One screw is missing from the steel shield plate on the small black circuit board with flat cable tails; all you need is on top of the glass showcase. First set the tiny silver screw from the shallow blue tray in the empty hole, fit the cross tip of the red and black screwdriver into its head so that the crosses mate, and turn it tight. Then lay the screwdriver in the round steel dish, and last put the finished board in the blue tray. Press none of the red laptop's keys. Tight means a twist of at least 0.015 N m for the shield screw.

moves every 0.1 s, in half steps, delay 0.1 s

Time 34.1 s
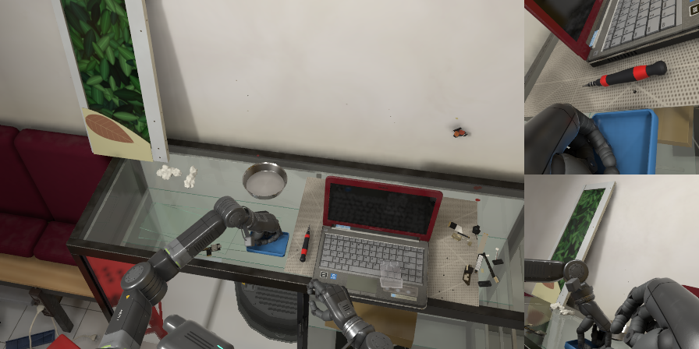C548 R511822433438557554488426566006t517532606i518562607m507544575r490540566l479539560e583811325 L484855498500600500408500462000t517462606i519448607m506457568r490459561l479460555e401820443

L499488499i500501500
hold
L497496497
hold
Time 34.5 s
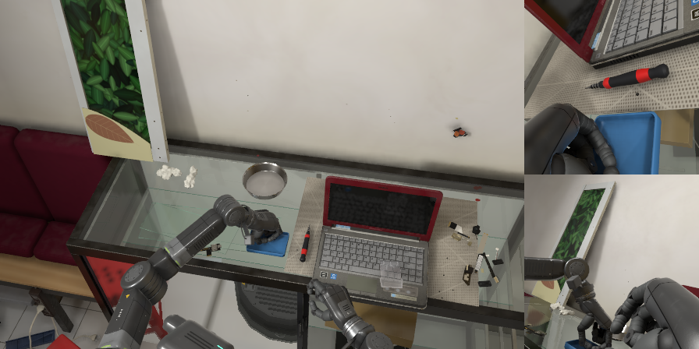C548 R511822433438557554488426566006t517532606i518562607m507544575r490540566l479539560e583811325 L484853498500600500408500462000t517461606i519448607m506457568r490459561l479460555e401820443

hold
Li500502499
L497494500500502500500t500499500
L493480499
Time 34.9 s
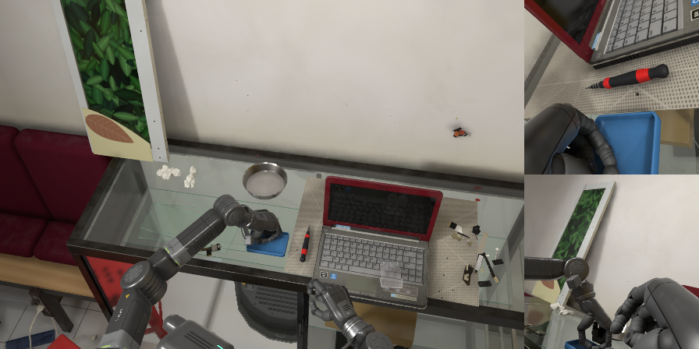C548 R511822433438557554488426566006t517532606i518562607m507544575r490540566l479539560e583811325 L484853498500600500408500462000t517461605i519449607m506457568r490459561l479460555e401820444

L486464500501504501500
L462458503503506503500
L439464500504510507500
L422480498504512507500
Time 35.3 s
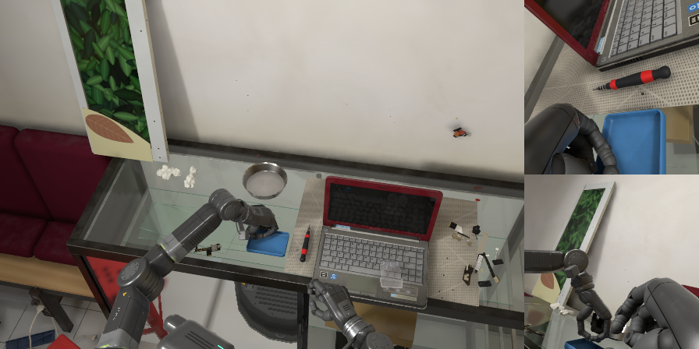C548 R511822433438557554488426566006t517532606i518562607m507544575r490540566l479539560e583811325 L479847499498600501406499465000t517461605i519449607m506457568r490459561l479460555e399817444

L416492498504512507500
L415500497503512508500
L416502496505512510500e439500495
L419502495506512508500e439500492
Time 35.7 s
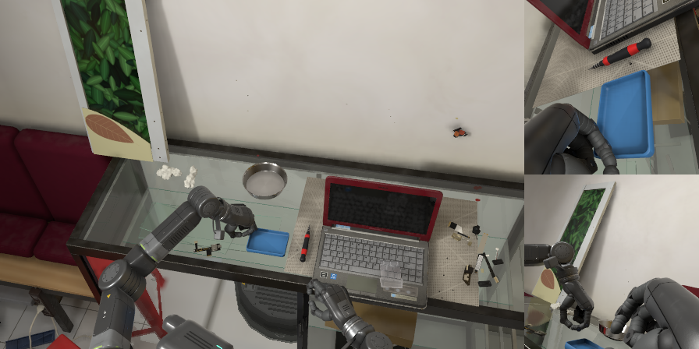C548 R510822433438557554488426566006t517532606i518562607m507544575r490540566l479539560e583811325 L462845499493600505404494473000t517461605i519449607m506457568r490459561l479460555e387817444

L419504495504512507500e442504489
L425512498504512507500e450504489
L435518502503510506500
L451520503503508506500
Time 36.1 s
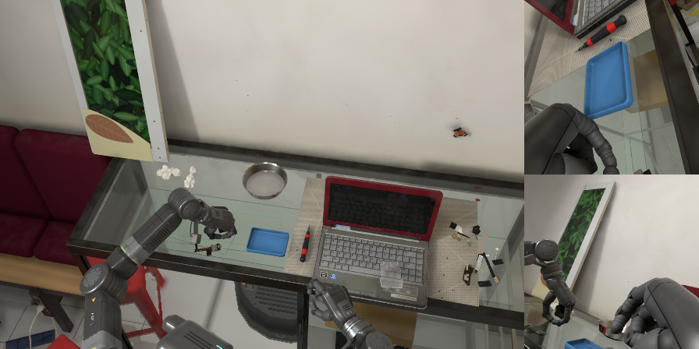C548 R510822433438557554488426566006t517532606i518562607m507544575r490540566l479539560e583811325 L447847499488599510402490481000t517461606i519449607m506457568r490459561l479460555e375818442

L465516503502506504500
L482508499
hold
hold
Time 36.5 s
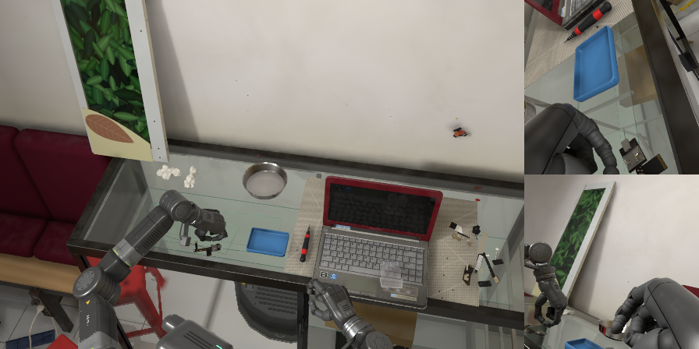C548 R510822433438557554488426566006t517532606i518562607m507544575r490540566l479539560e583811325 L441850499486598511402488484000t517461606i519449607m506457568r490459561l479460555e371819440

L499498499
hold
L498498496
L500500492
L502502486
L505504480500502500500
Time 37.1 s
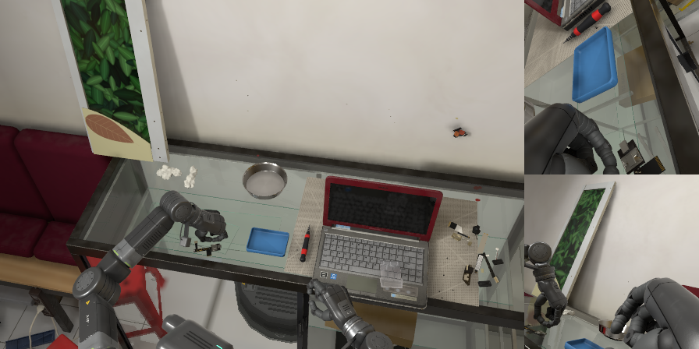C548 R510822433438557554488426566006t517532606i518562607m507544575r490540566l479539560e583811325 L441851498486598511402488484000t517461606i519449607m506457568r490459561l479460555e370819440

L505506477
L505506477
L504508481
L501508490
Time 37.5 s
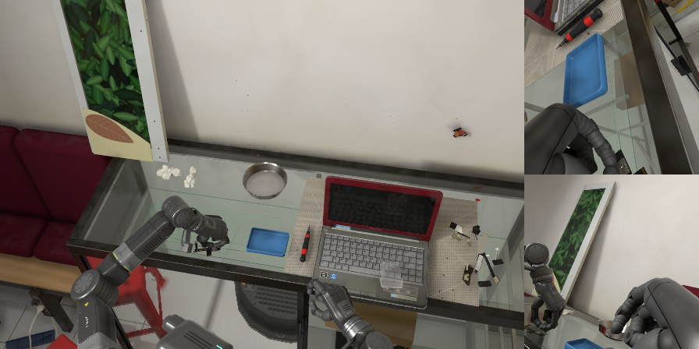C548 R510822433438557554488426566006t517532606i518562607m507544575r490540566l479539560e583811325 L443852494486598512402488485000t517461606i519449607m506457568r490459561l479460555e369821439

L498506496
hold
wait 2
L499500499
L499502499501500501500
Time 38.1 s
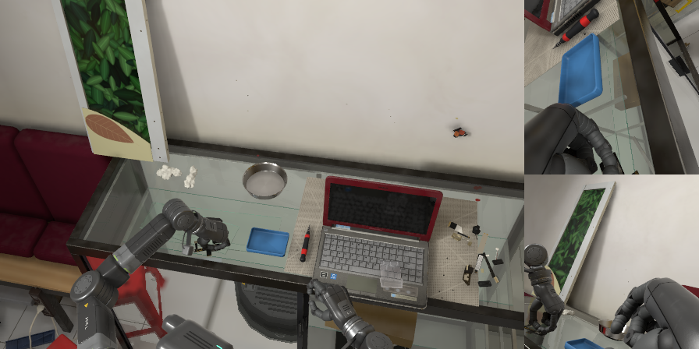C548 R510822433438557554488426566006t517532606i518562607m507544575r490540566l479539560e583811325 L443853494486598511402488485000t517461606i519449607m506457568r490459561l479460555e369822439

hold
L499498499
hold
hold
hold
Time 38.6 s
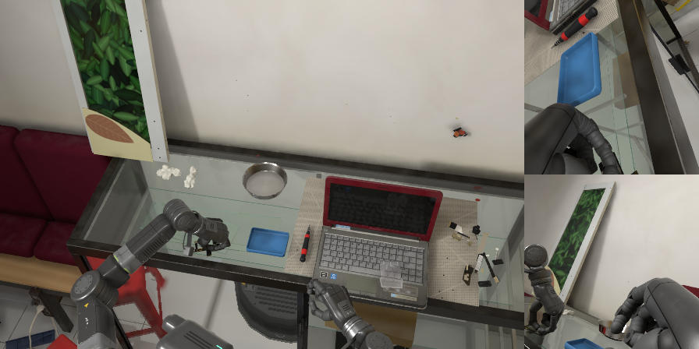C548 R510822433438557554488426566006t517532606i518562607m507544575r490540566l479539560e583811325 L443854494485598512402487485000t517461606i519449607m506457568r490459561l479460555e369822439

L497500500
hold
L499500499
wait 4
L497498497
hold
hold
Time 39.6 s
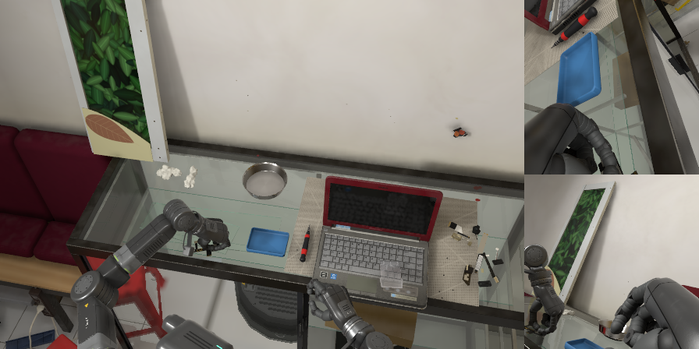C548 R511822433438557554488426566006t517532606i518562607m507544575r490540566l479539560e583811325 L443854494486598512402487485000t517461606i519449607m506457568r490459561l479460555e369822439

hold
hold
L499500499
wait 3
L497500500
hold
hold
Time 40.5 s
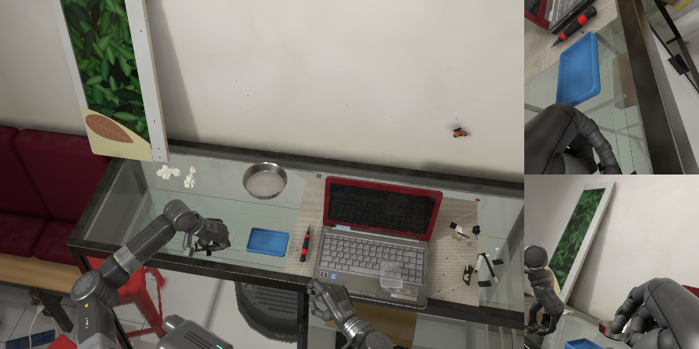C548 R510822433438557554488426566006t517532606i518562607m507544575r490540566l479539560e583811325 L443854494485598512402487485000t517461606i519449607m506457568r490459561l479460555e369822439

hold
hold
L497500497
hold
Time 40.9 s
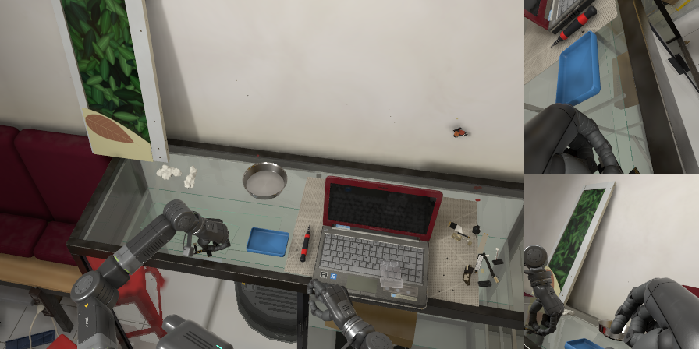C548 R510822433438557554488426566006t517532606i518562607m507544575r490540566l479539560e583811325 L443854494486598512402487485000t517461606i519449607m506457568r490459561l479460555e369822439

hold
L499500499
hold
hold
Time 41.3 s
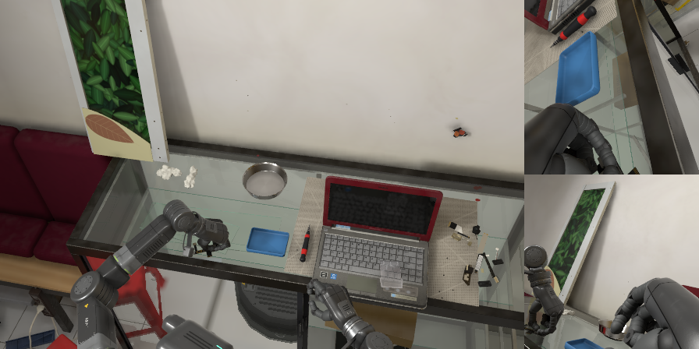C548 R511822433438557554488426566006t517532606i518562607m507544575r490540566l479539560e583811325 L443855494486598512402487485000t517461606i519449607m506457568r490459561l479460555e369822439

hold
Li500501499
Lt500501500i500501500
Li500499500
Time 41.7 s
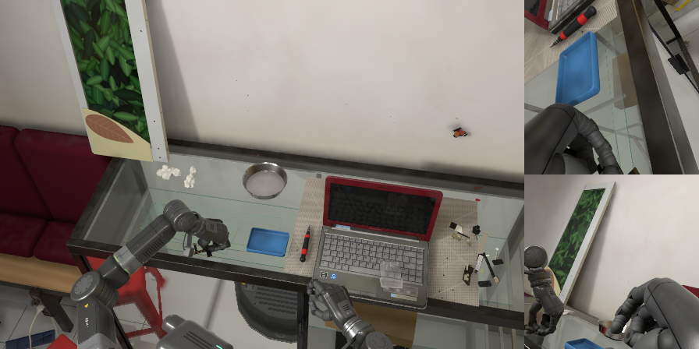C548 R510822433438557554488426566006t517532606i518562607m507544575r490540566l479539560e583811325 L443855494486598512402487485000t517461606i519449607m506457568r490459561l479460555e369822439

Lt500502500i500498500
Lt500503500i499497500
Lt500503500i499496500
Lt500504501i499491501m500500502r500500502l500500502
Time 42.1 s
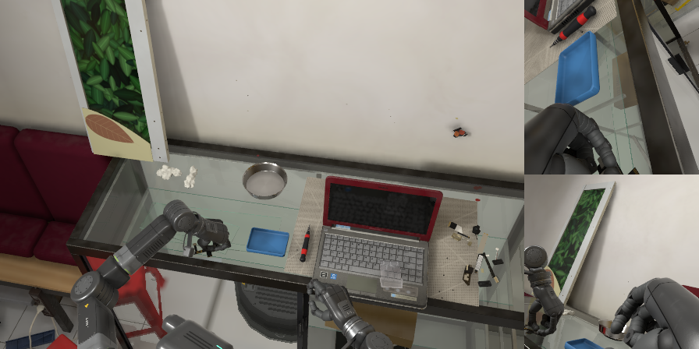C548 R510822433438557554488426566006t517532606i518562607m507544575r490540566l479539560e583811325 L443855494485598512402487485000t517463606i519448607m506457568r490459561l479460555e369822439

Li498490501m500501503r500501503
Li498491501m500501503
Li499494501m500500502r500500502l500500502
Li499496501m500500502r500500502
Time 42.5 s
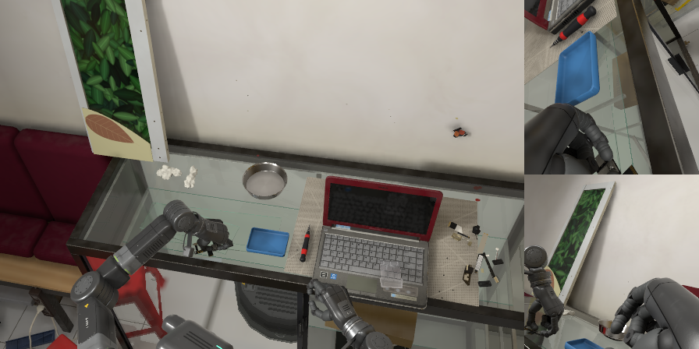C548 R510822432438557554488426566006t517532606i518562607m507544575r490540566l479539560e583811325 L443855493486598512402487485004t517466606i518438607m506457571r490460563l478460557e369822439

Li499498502r500500502
Li499500502m500499502l500501501
Li500501502
Li500501501
L497498500l501500501
L496484502i500501500l501500501
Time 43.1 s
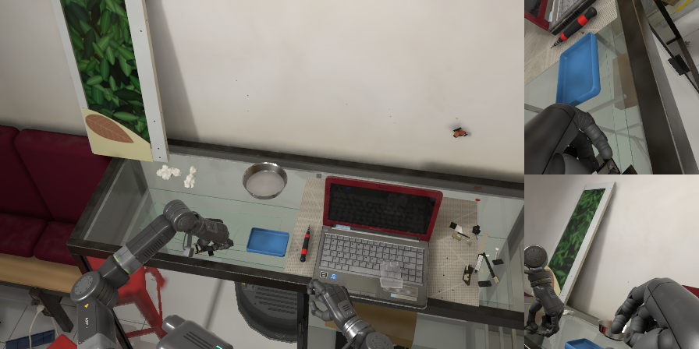C548 R511822432438557554488426566006t517532606i518562607m507544575r490540566l479539560e583811325 L443854493486598512402488485005t517467607i518437608m506457574r490460566l478461559e369822439

L495464506i500502500
L495454514
L492458520i500502499
L493474516
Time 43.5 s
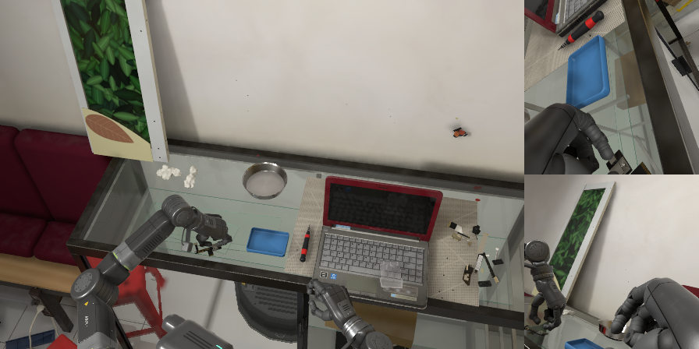C548 R510822433438557554488426566006t517532606i518562607m507544575r490540566l479539560e583811325 L442849495486598512402487485004t517467607i518438609m506456574r490460566l479461560e370820440

hold
hold
hold
Lt501501501i500499502
Lt501507508i498490511
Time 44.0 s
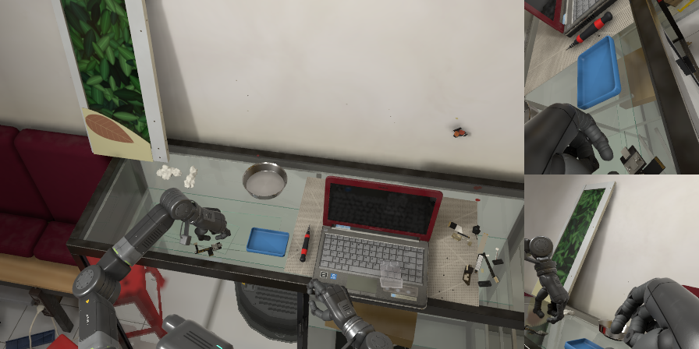C548 R511822433438557554488426566006t517532606i518562607m507544575r490540566l479539560e583811325 L442846497486598512402487485004t517467607i518439608m506456574r490460566l479461560e371818441

Lt501521516i497474517
Lt499535516i497464513
Lt498536509i499469505
hold
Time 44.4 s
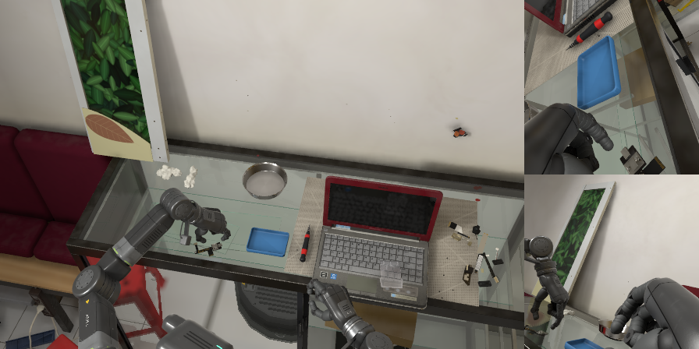C548 R510822433438557554488426566006t517532606i518562607m507544575r490540566l479539560e583811325 L442846497485598512402487485026t518480619i515421623m506456574r490460566l479461560e371818441

Lt498512498i501492498
hold
hold
Li500499500
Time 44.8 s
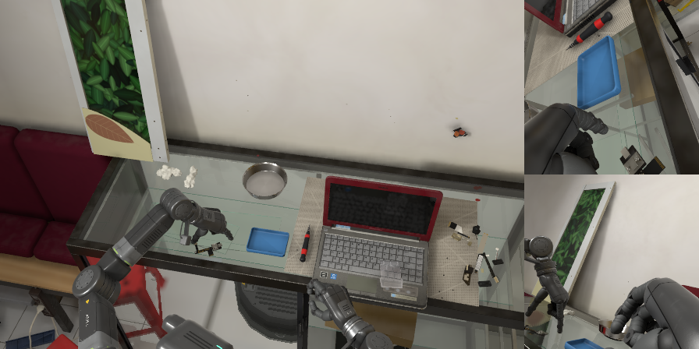C548 R510822433438557554488426566006t517532606i518562607m507544575r490540566l479539560e583811325 L442846497485598512402487485070t515511623i515395624m506456574r490460566l479461560e371818441

L499496499t500494501i500508502
L500484497504502498500t500488501i500515502
L504468496508506497500t500484501i500516501
L525462491513508495500t500487500i500512500
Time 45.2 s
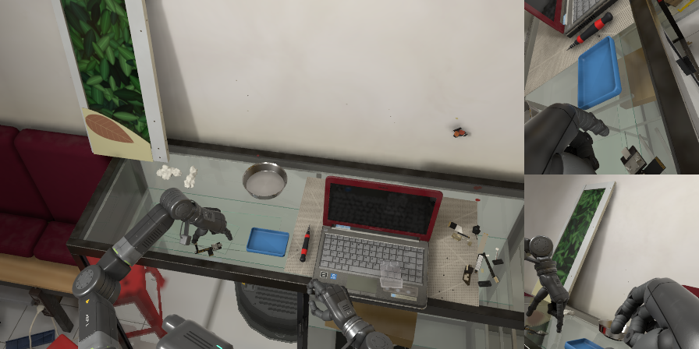C548 R510822433438557554488426566006t517532606i518562607m507544575r490540566l479539560e583811325 L442846497486598512402487485066t515509624i515399625m506456574r490460566l479461560e371818441

L549468486515510495500t500488500i500512500
L566480482517512497500t500486500i500513500
L570488484517510497500t500486500i500512500
L570490484517510497500t500489500i500512500e531500508
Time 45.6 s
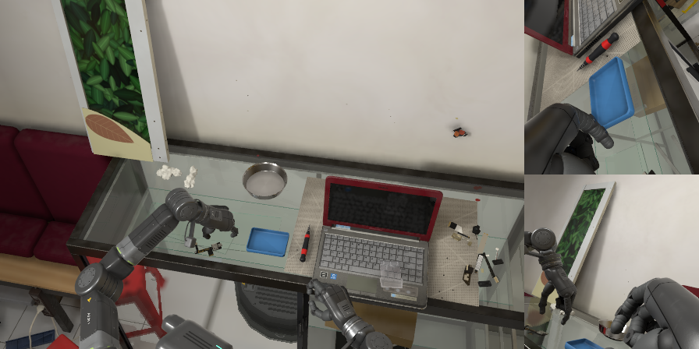C548 R510822433438557554488426566006t517532606i518562607m507544575r490540566l479539560e583811325 L449839496489597522401491490040t515492624i515417625m506456574r490460566l479461560e374817442

L570490484517510497500t500491500i500505500e531496508
L570490484515510495500t500493500i500505500
L570492484515510495500t500501500i500503500
L569492482517510494500t500499499i500507499m500500498r500500498l500500498
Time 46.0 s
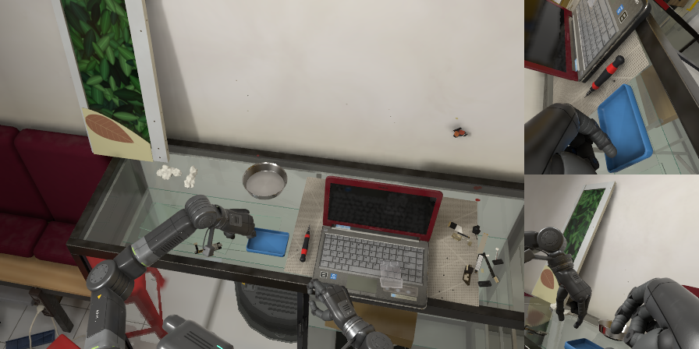C548 R511822433438557554488426566006t517532606i518562607m507544575r490540566l479539560e583811325 L464838493493594534400494496020t515478624i515429625m506456574r490460566l479461560e381816444

L569492482518510495500t500498500i500502500m500500501r500500501l500501500
L569492482517510497500t500495499i500503499m500500499r500500499l500500499
L569492482515510495500t500500501i500499500m500500501r500500501l500500501
L569492482515510495500t499500500i500501500
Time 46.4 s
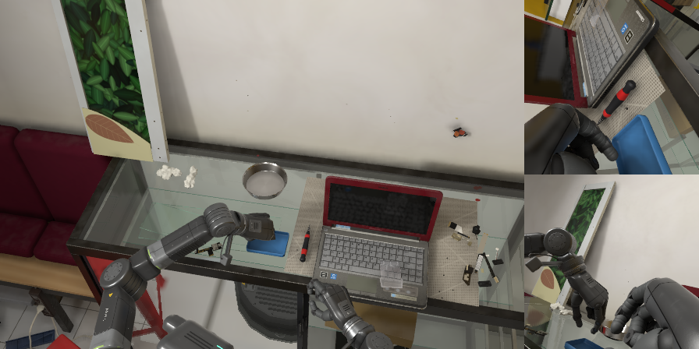C548 R511822433438557554488426566006t517532606i518562607m507544575r490540566l479539560e583811325 L479836491499589545400497503015t515475624i515433625m506456574r490460566l479461559e390817444

L567492484515510495500t500498500i500503500m500500499r500500499l500500499
L569490485517510497500t500498500i499500500m500500501r499500500l500500501
L569492485517510497500t500499500i499498500
L570496484518510495500r500500501l500500501
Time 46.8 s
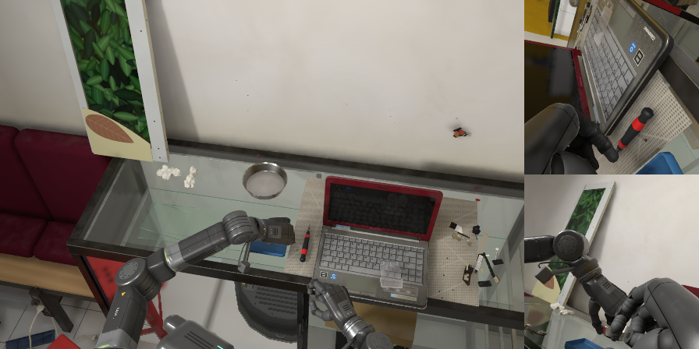C548 R511822432438557554488426566006t517532606i518562607m507544575r490540566l479539560e583811325 L494835488504584554401499510013t515474624i516435625m506456573r490460565l479461559e399817444

L566504485520510494500
L551522493518512495500
L531536502515510495500
L513538507513508495500
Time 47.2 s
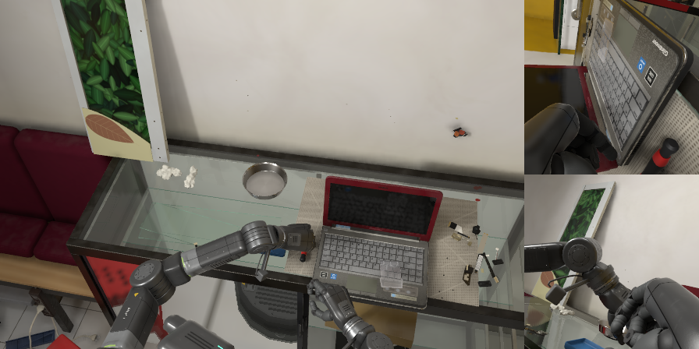C548 R511822432438557554488426566006t517532606i518562607m507544575r490540566l479539560e583811325 L510836486512575565402500518014t515473624i515433625m507456575r490460566l478461560e408818443

L503532506508506497500
L497518503
L497506500503502500500
hold
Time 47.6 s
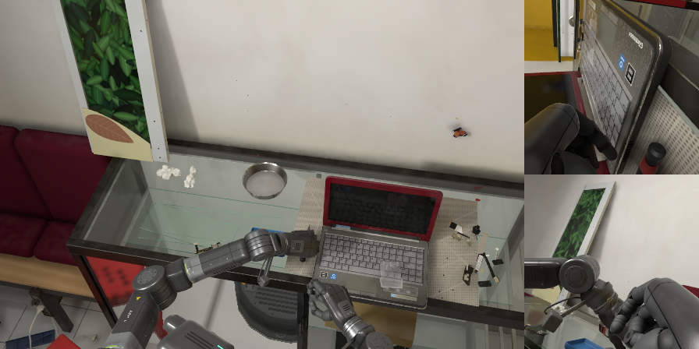C548 R511822432438557554488426566006t517532606i518562607m507544575r490540566l479539560e583811325 L512842487516571568402500522014t515473624i515433625m507456575r490460566l478461560e408823442

hold
hold
L496502496
L494508492500498500500
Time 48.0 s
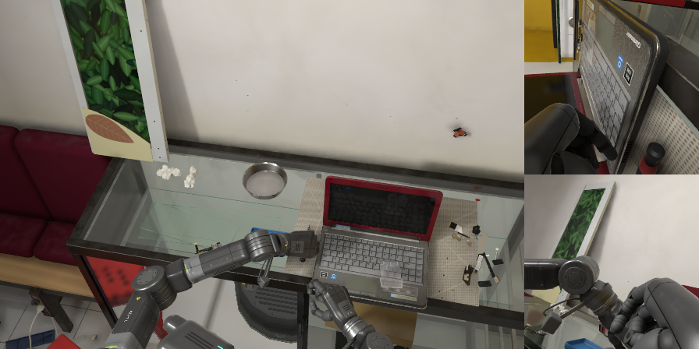C548 R511822432438557554488426566006t517532606i518562607m507544575r490540566l479539560e583811325 L512843487516571569403500523014t515473624i515433625m507456575r490460566l478461560e408823442

L494516489e493506499
L494522486
L494524489
L496524493
